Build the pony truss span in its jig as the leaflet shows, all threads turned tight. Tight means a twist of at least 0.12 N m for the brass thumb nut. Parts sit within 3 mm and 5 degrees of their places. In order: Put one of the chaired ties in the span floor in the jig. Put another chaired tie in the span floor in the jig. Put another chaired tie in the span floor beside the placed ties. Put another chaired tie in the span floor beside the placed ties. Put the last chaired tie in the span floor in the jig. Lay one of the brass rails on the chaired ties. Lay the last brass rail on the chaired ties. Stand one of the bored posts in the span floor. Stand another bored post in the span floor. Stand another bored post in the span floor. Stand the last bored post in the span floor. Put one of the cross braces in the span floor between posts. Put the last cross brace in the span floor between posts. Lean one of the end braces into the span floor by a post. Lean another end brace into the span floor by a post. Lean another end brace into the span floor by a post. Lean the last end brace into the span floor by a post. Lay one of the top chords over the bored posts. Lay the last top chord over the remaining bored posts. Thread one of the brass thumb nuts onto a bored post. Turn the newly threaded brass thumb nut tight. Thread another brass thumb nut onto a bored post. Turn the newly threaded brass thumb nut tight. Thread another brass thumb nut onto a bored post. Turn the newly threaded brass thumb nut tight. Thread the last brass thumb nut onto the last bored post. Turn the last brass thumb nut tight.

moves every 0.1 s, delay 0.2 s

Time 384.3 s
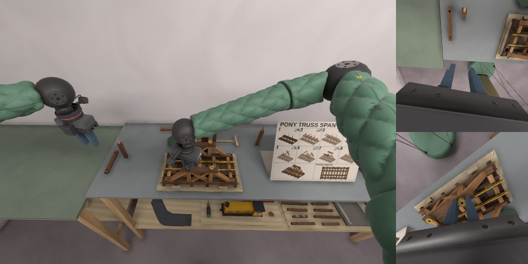C543 R489646345501600500416501554017e608554356 L397613350500600500598500482032e308545260 E501543

R500500498500535501508
R500500498500513501500
hold
hold
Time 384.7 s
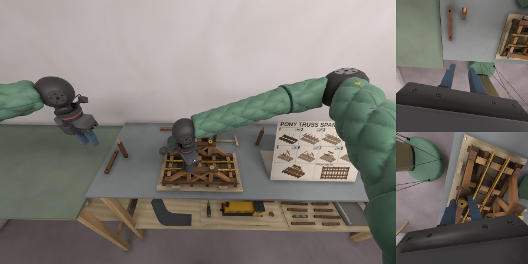C543 R489646344501600500452500588027e610558355 L397613350500600500598500483032e308545260 E501543

hold
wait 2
R501499499500478500500e495494502
R500499499500455500500
R500498499500445500500e494489503
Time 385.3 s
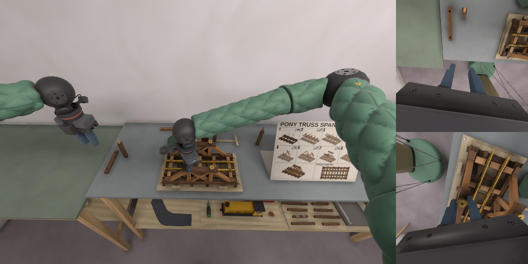C543 R489646344500600500450500586025e609557355 L397613350500600500598500482032e308545260 E501543

R501499499500444500500
R502498499500443500500e493489502
R502499499500444500500
R501499499500444500500e493490502
